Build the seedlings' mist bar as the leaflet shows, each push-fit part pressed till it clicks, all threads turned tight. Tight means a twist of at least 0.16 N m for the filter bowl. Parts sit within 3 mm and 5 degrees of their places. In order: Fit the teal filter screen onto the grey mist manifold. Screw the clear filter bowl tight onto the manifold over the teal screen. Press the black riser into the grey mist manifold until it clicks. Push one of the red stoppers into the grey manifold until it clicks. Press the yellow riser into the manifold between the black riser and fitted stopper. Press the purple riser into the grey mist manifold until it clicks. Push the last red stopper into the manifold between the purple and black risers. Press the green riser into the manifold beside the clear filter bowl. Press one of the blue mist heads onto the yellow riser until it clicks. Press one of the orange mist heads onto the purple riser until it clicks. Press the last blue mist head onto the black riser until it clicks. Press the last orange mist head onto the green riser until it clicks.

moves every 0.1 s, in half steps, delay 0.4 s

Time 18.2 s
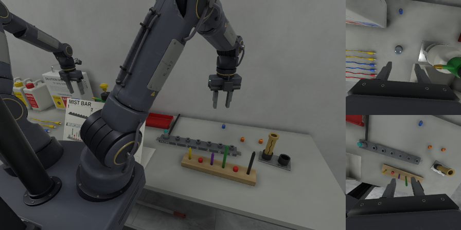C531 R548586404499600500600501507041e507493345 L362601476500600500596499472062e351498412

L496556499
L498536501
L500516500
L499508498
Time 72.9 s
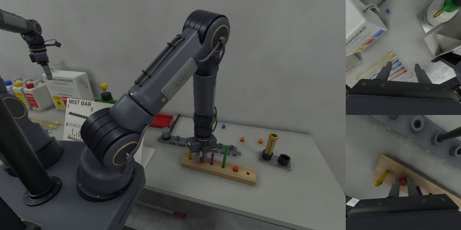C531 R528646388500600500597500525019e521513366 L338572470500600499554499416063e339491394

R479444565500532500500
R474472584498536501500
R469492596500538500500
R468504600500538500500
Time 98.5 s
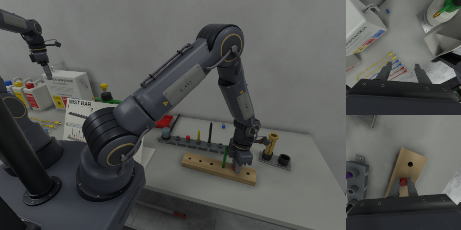C531 R563646375499600500508500400020e528519361 L338572470500600500554499416063e339491394

R485468578500490500500
R482480589500488500500
R480482590500488500500
R481484594500488500500
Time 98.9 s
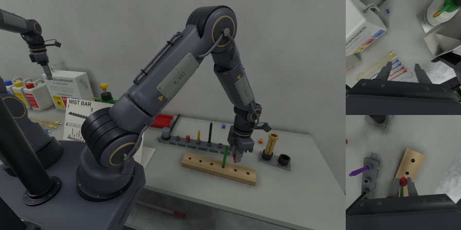C531 R563633378500600500509500400020e522510359 L338572469500600500554499416063e339491394

R484490589501488497500
R486512569501492497500
R490530547500494500500
R496534522
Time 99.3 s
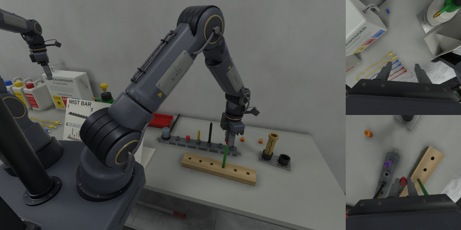C531 R559628396500600500517500402020e517510367 L338572470500600500554499416063e339491394

R498526507
R500514500502500499500
R499508498
hold
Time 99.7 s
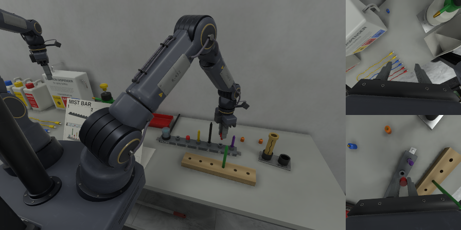C531 R556631412500600499524499403020e515514375 L338572470500600500554499416063e339491394

hold
hold
R499508498
R499518496
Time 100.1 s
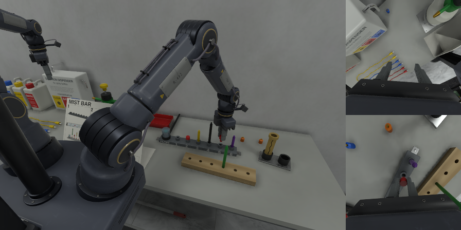C531 R556634413500600500524500403020e516517377 L338572469500600500554499416063e339491394

R499522496
R497522499
R498522501
R499522498
R499526498
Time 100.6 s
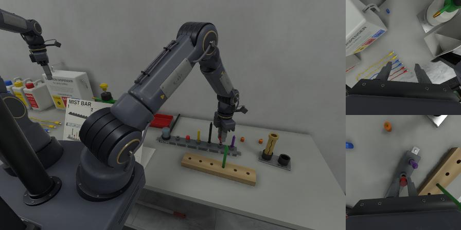C531 R556637412500600500524500403020e517519378 L338572470500600500554499416063e339491394

R499526498
R499524498
R499528498
R499530498
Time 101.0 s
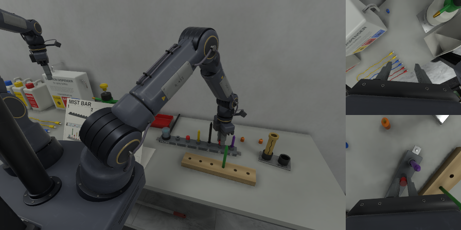C531 R556642412500600500524500403020e518522379 L338572470500600500554499416063e339491394

hold
R497528499
hold
R497524499
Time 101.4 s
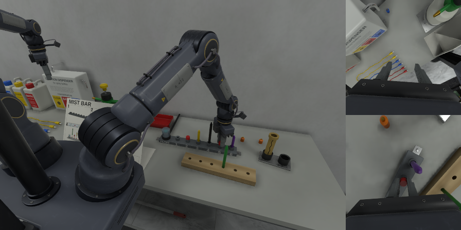C531 R556643412500600500524500403020e519524380 L337572469500600500554499416063e339490395

R499510498
R499496498
R499494498
R499492498
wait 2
